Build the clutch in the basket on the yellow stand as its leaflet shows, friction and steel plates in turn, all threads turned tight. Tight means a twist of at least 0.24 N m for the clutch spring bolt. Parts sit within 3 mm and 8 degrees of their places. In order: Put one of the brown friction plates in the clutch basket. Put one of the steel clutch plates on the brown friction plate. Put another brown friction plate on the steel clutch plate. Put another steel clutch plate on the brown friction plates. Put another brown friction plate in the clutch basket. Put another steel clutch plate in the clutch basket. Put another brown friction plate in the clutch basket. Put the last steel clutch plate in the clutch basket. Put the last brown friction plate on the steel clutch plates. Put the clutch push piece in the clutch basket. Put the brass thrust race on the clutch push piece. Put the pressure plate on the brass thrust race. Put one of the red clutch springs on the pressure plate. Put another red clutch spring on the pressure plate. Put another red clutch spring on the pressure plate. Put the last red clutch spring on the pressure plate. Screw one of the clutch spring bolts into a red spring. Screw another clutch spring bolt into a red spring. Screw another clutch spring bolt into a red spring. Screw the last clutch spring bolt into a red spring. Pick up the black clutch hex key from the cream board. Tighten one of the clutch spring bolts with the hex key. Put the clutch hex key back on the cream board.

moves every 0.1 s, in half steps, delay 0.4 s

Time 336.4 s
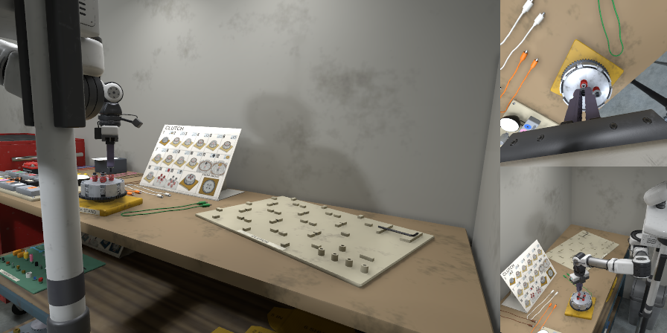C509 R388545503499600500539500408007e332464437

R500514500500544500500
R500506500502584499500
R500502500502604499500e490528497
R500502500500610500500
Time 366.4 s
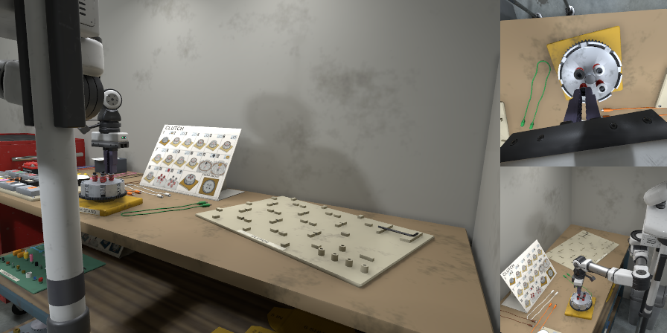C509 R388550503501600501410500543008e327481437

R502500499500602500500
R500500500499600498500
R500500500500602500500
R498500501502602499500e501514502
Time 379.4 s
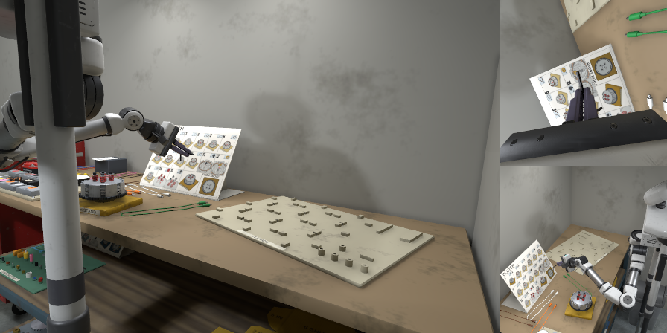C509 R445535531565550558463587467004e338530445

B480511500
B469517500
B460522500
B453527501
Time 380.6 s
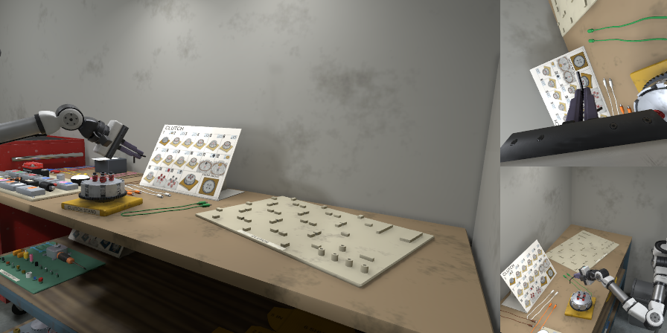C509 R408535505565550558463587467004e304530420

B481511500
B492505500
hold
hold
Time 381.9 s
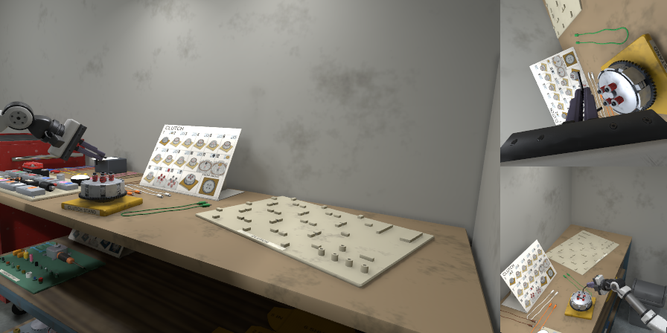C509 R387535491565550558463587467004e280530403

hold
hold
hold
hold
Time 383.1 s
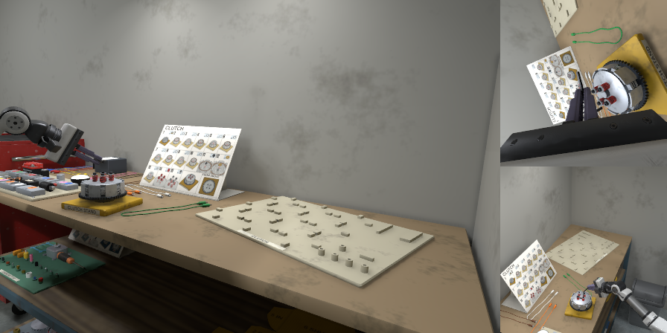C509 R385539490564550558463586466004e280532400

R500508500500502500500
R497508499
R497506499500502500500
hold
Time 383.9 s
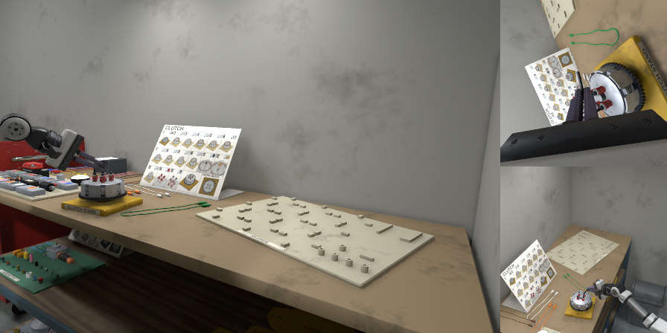C509 R385542490565549558463587467004e280534399

R492502494500518500500
R489502493498524501500
R487502492498528501500
R483502493498530501500
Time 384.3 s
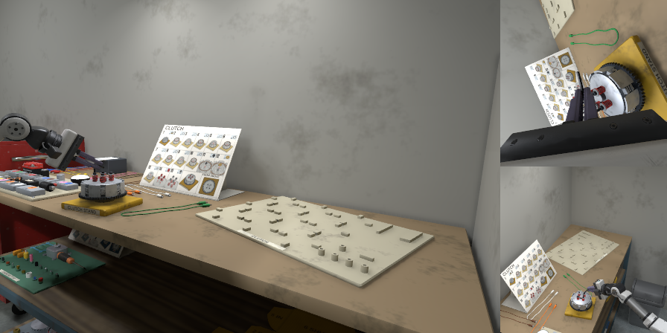C509 R385542490565550558463587467004e280534399

R481502494499532503500
R482502496501532502500
R480502497501532502500
R478502499501532502500
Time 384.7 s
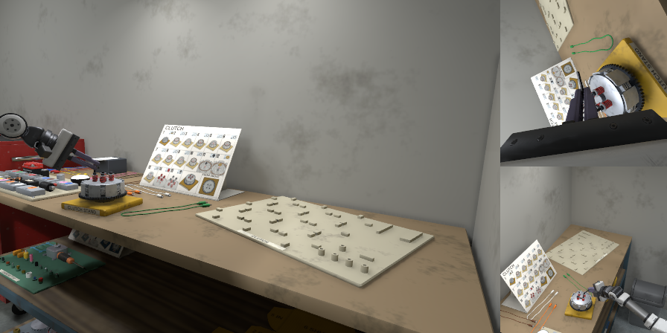C509 R383542488574549546458587474004e277528399

R477502500501532502500
R477502502501532502500
R476502504501532502500
R474502505501532502500
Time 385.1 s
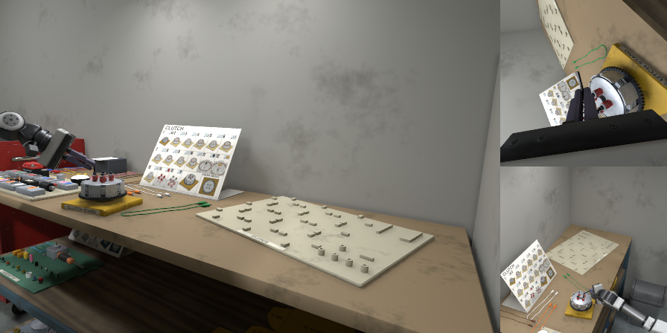C509 R381542487583549526453587485004e278529401

R475502507501530504500
R477502508501524504500
R480502509501518502500
R484502508501510502500
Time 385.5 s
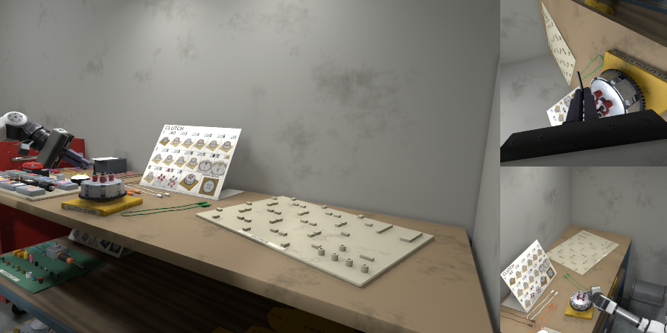C509 R378542486587549504451587497004e282529407

R486502509
hold
hold
hold
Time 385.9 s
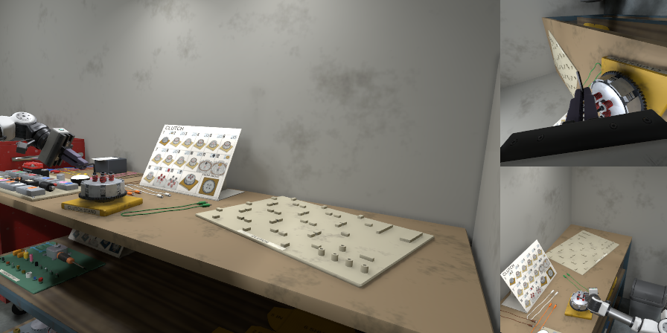C509 R375542486586549486452587506004e286527414

R492502507503492503500
R496502506503488503500
R501502504503484501500
R503500501501484502500
R503492501
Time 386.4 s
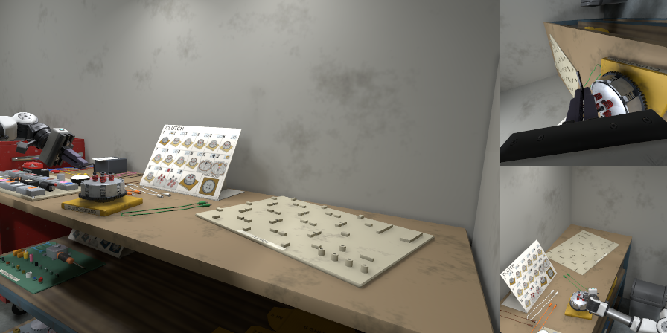C509 R375542486586549484452587507004e286527415

R503484503500492500500
R513484508502480499500
R526494514500466500500
R536500519500454500500
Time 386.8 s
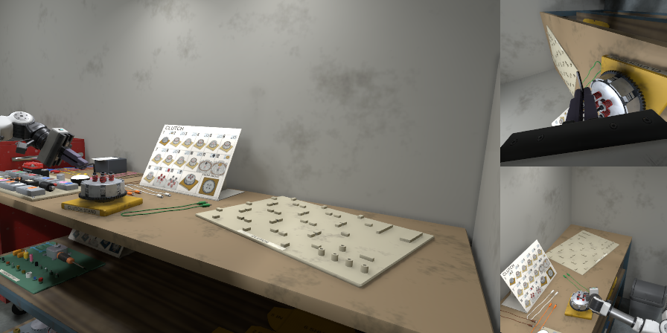C509 R376542486587549493451587504004e284528411

R539500520500446500500
R537498521500444500500
R537496521501446502500e483446506
R536498517501448502500e496456518
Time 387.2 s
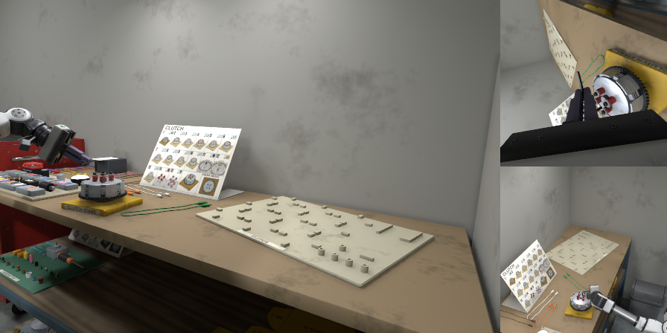C509 R379540488587550505450587496004e282527409

R535498515500452500500
R536496517499452498500
R535496520502446499500
R530496519502446499500e567580540
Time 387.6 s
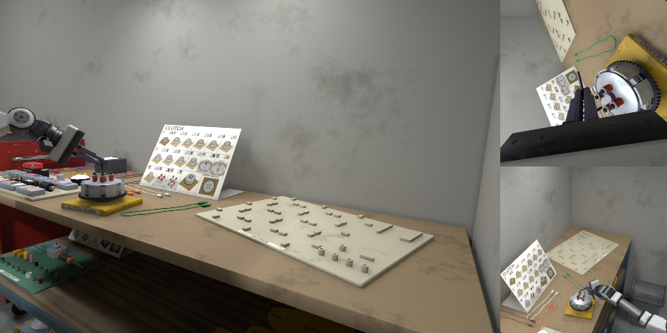C509 R386540492579550535454586479004e278519407

R523494517502454499500
R515496512500470500500
R506498504500486500500
hold
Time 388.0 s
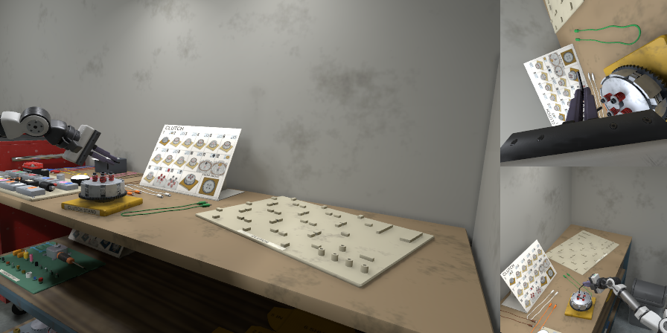C509 R395539496558551564466586462004e285526413

hold
hold
hold
hold
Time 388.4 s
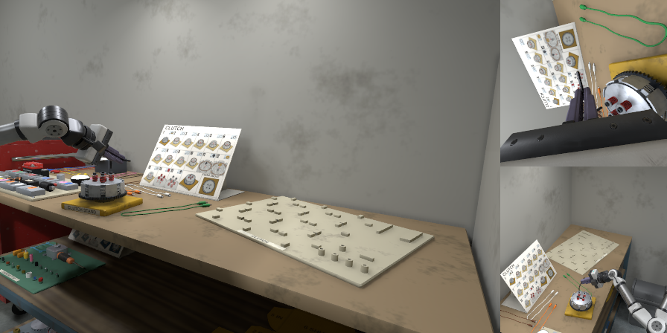C509 R398538498541550576477587456004e294534420

hold
R497510499498500501500
R497518499497498503500
R500516500
R503510503
R503506503
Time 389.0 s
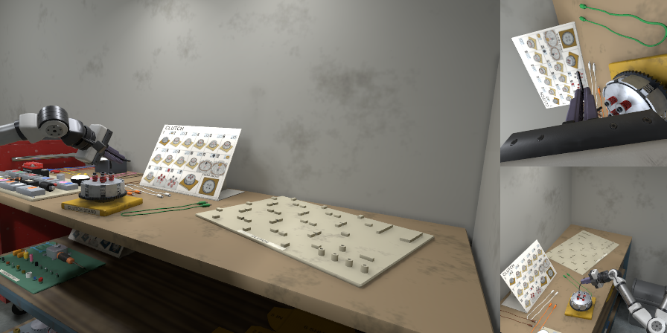C509 R398538498542550576477587456004e294534420

R503506503
R501506502500502500500
R499506498
R499504498
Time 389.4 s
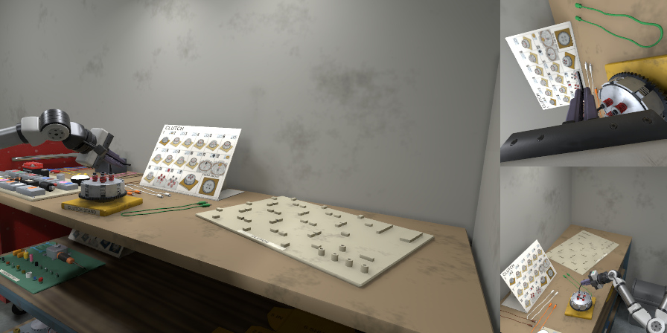C509 R398541498540552576476586454004e295536419

hold
R500504500497500499500
hold
hold
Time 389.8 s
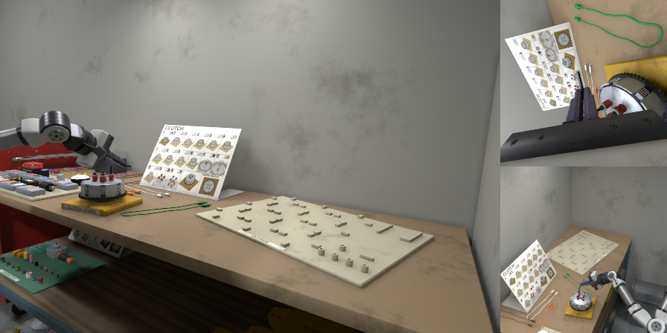C509 R398542499541551576475586455004e295536419

R497504497498508501500e483484495
R495504493498518501500
R492504490497526499500
R490504489497530499500
R487504488498532501500
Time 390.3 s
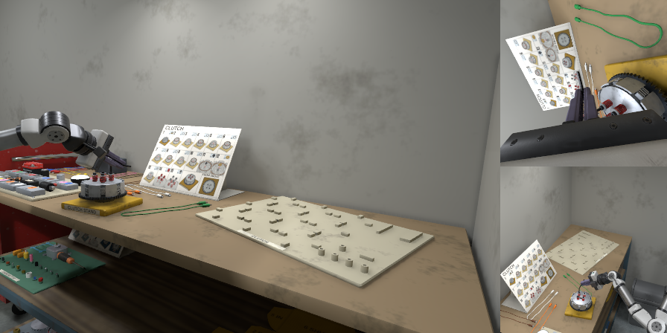C509 R398542499541551575475586455004e295536419

R485504488497532503500
R481506488497532503500e463424492
R479506488499532503500e466416493
R478506491499530503500e476420498
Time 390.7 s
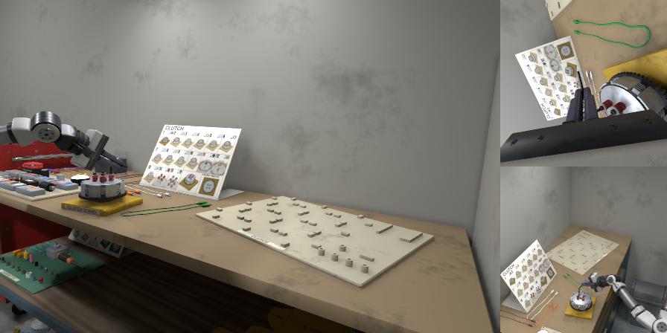C509 R398542497552551568469586459004e288530415

R475506494499528504500
R473506497499528504500
R471506497499530504500
R472506499499530504500
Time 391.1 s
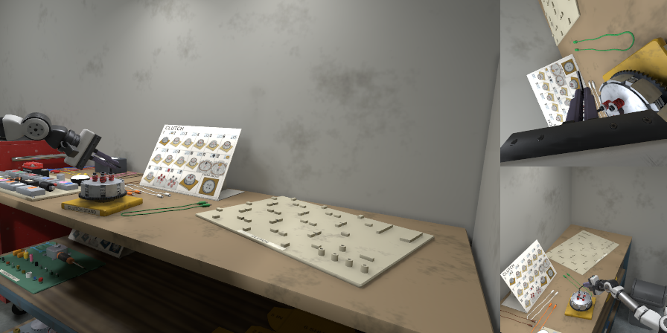C509 R396542494570550550460586470004e281515413

R473506501499528504500
R475504502501524504500
R476504504501518504500
R480504505501510504500
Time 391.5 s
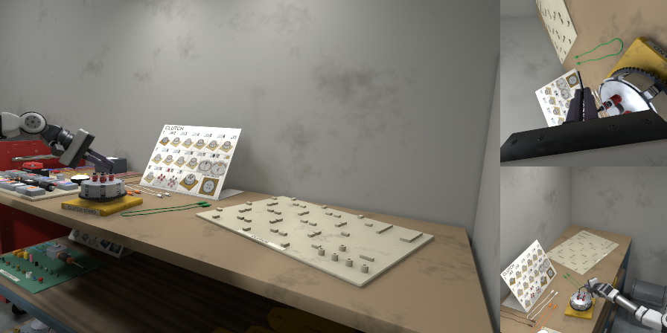C509 R393542492580550532454586480004e280512413

hold
hold
hold
hold
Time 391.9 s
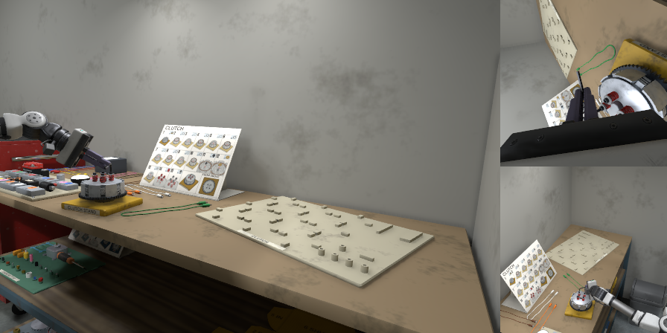C509 R391542491585550517451586489004e282519414

R490504508501492502500
R494504506501488502500
R498504507499484504500
R502504506499484504500
R500496506501488502500
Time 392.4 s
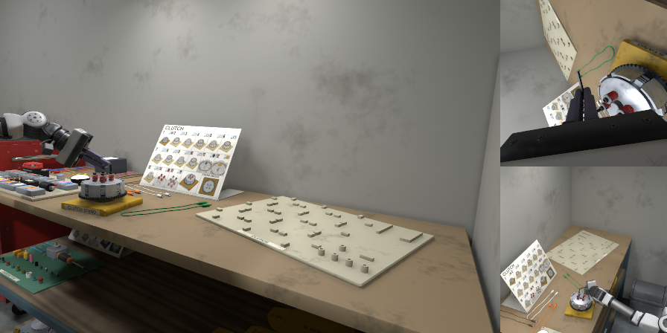C509 R391542491585550514450586491004e283519414

R498488507500492500500
R496486512500482500500
R496490518501470502500
R499496515501464502500
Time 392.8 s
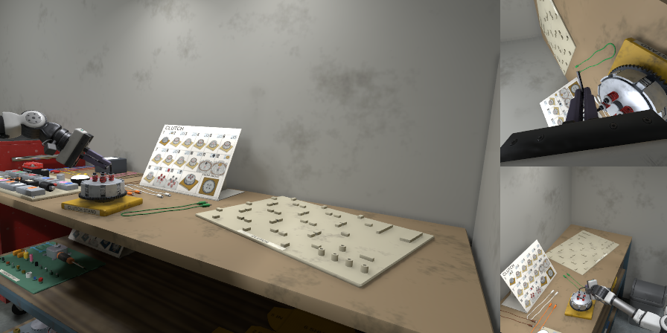C509 R391542491583551521450586487004e281516414

R501498515501462502500e491418505
R502498512500462500500e502472506
R503498514499460498500e504544499
R500496519500456500500e513588500
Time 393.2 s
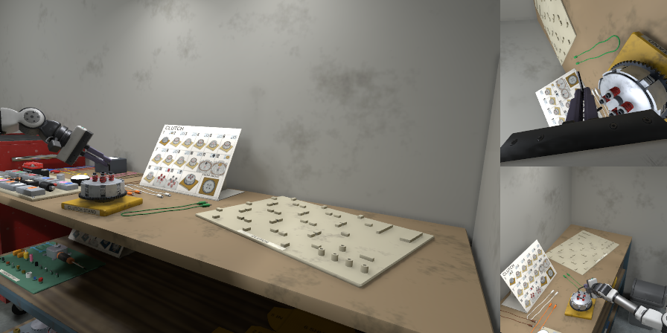C509 R391540494578552534453585478004e279509413

R497496522500452500500e526594508
R497494522502450499500e536582517
R496496518502456499500e537562521
R496496514500466500500
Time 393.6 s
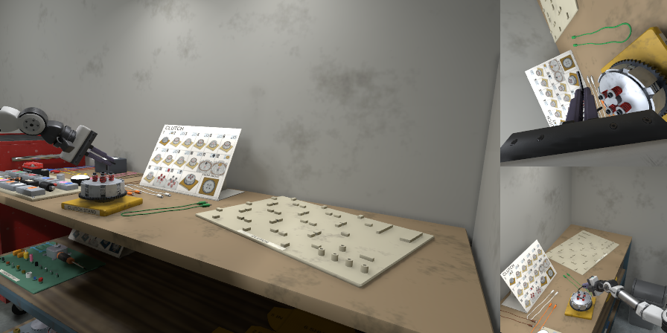C509 R391540497565552555461585465004e279503414

R498498507500482500500
R499500503
hold
hold
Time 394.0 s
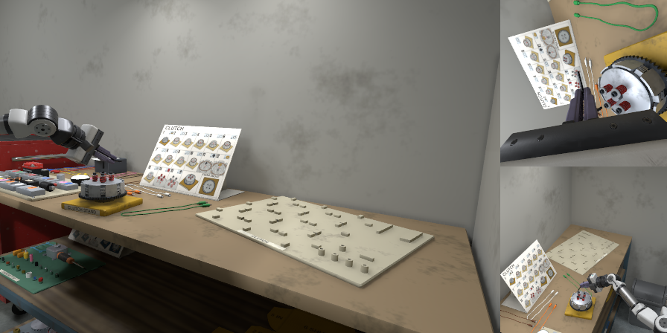C509 R391539501545552572473586456004e285520417

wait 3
R501506497
R501510496
R501510497
R503508501
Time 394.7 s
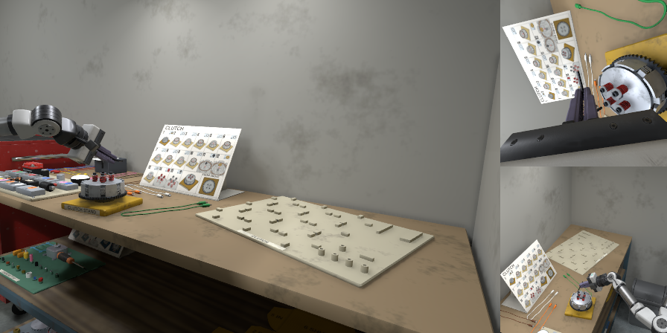C509 R390539502540552576477586454004e287523419

R503508503
R503508503
R501506502
R499508498
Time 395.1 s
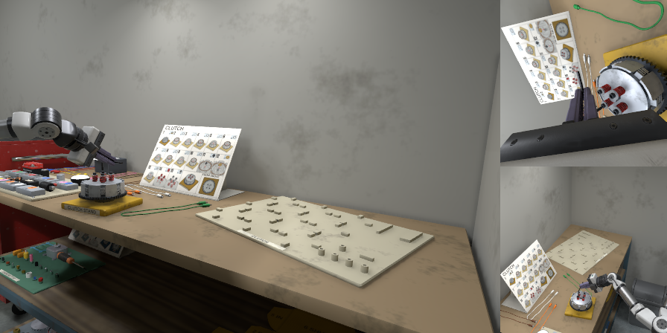C509 R390541501540552576477586454004e287524418

R499506498498502501500
hold
hold
hold
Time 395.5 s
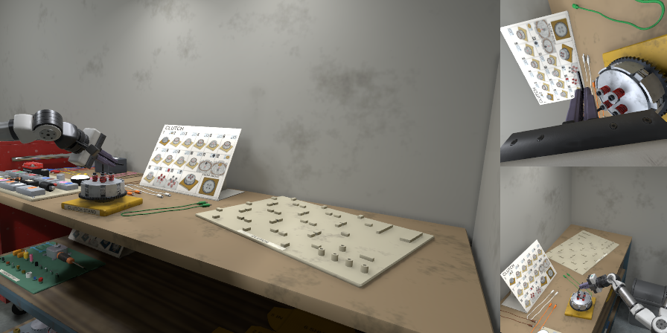C509 R391542502539552576477586454004e288525418

hold
R499502496499508498500
R495502493499516498500e478476485
R492502490497524499500
R491502486498530501500
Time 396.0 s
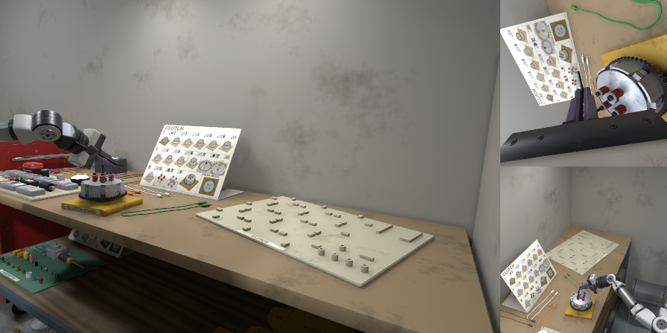C509 R391542502540552575476585454004e288525418

R489504487498532501500
R487504488498532501500
R485504486498532501500e477394495
R483504489499530503500e489378504
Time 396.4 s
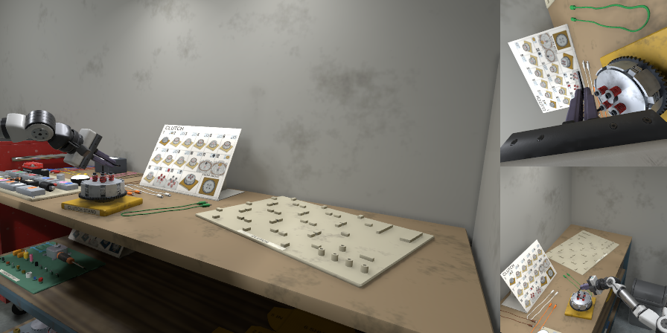C509 R390542500551552569470586458004e284521415

R480504492497526503500
R480504497497524503500e496484495
R480504498499524503500e490568482
R478504499501528502500
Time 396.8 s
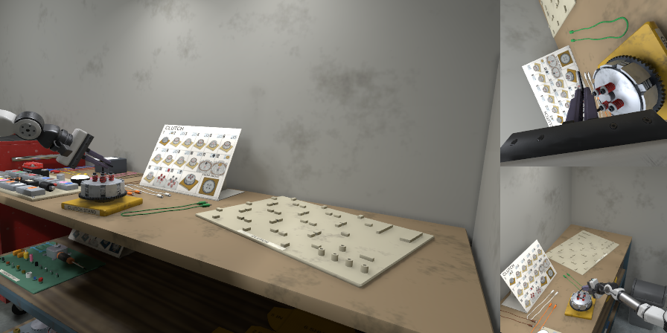C509 R388542497567551554461586468004e277503412

R478504499501530502500
R477504500501530502500
R479504501501528502500
R480504503501522502500
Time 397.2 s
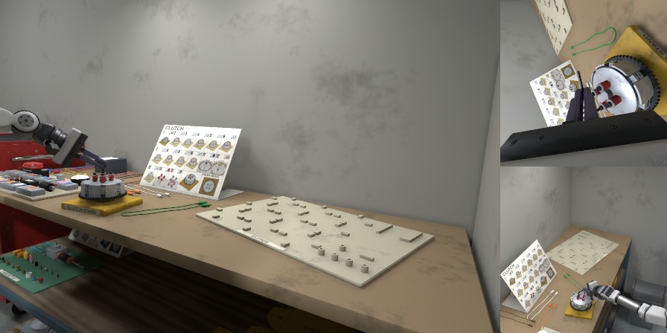C509 R386542496577552538454586476004e277499412

R484502503501514502500
hold
hold
hold
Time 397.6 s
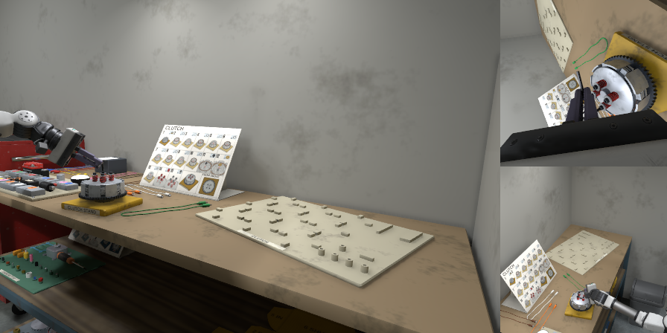C509 R383542494584551520451586487004e279513411

hold
hold
R494504506501492502500
R500504506501488502500
R502504506499486504500
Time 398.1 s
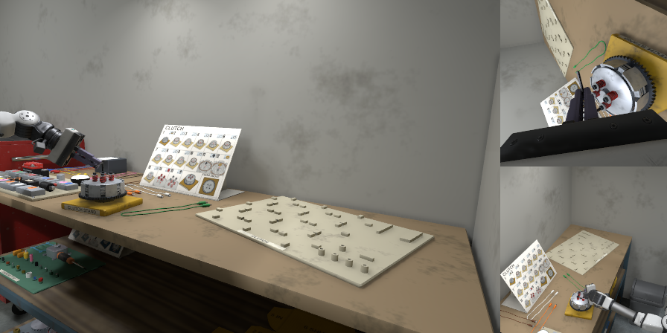C509 R382542494585551515450586490004e280515413

R504502505499484503500
R504494505
R501486502
R502484489501504502500
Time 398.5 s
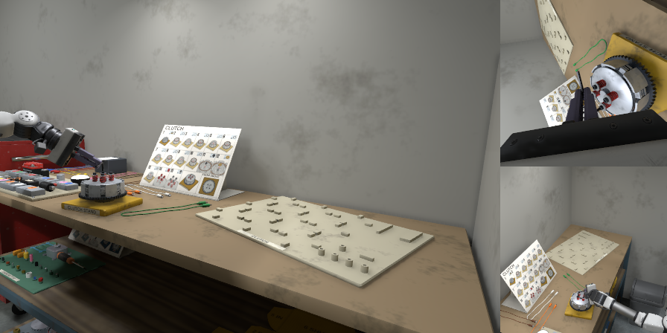C509 R383542494584551519450586488004e279514412

R507490472501510502500
R510494462500514500500
R511494458499516498500
R508496463500516500500
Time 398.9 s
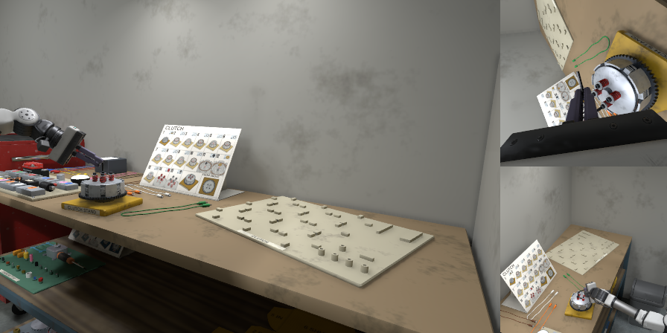C509 R384540495582552523450585484004e278510412

R506496470500512500500
R505498483500508500500
R502500495
hold
